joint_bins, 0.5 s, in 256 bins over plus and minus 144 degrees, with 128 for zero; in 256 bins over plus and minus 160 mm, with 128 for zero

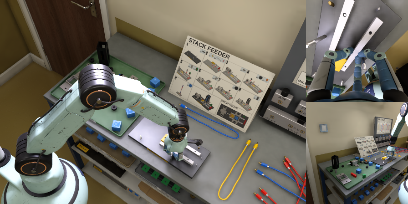R joints 43 34 103 8 39 133, 368 -347 938, 3 0 -100, -100 4 -3, 8, tips 0 -18 147, 6 7 143, -6 7 144. Torso joints 310. Base. Camera -181 -621 2104, 49 35 -80, 57 -82 -1

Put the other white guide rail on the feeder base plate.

128 128 129 128 128 128 0 128 128 128 128 128 128 128 128 128 128 128 128 128
